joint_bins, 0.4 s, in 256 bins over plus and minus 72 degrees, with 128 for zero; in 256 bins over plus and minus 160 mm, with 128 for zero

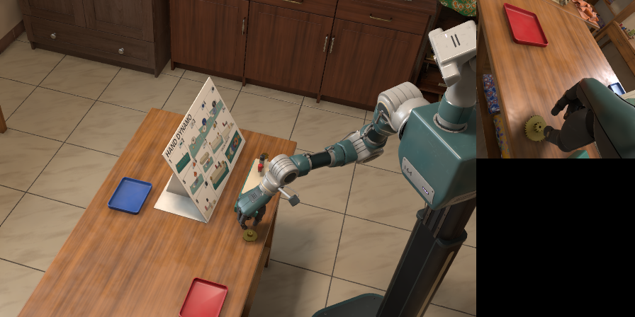R joints -14 25 3 114 22 -63 4, 428 -260 63, 0 -1 -100, 100 7 0, 9, tips 15 29 124, 16 64 125, 6 43 74, -10 40 66, -21 39 60. Torso joints 805. Base. Camera 984 747 1481, -31 -64 -70, -92 39 6

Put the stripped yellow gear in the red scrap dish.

128 128 128 127 128 129 128 30 128 128 128 128 128 128 128 128 128 128 128 128 128 128 128 128 128 128 128
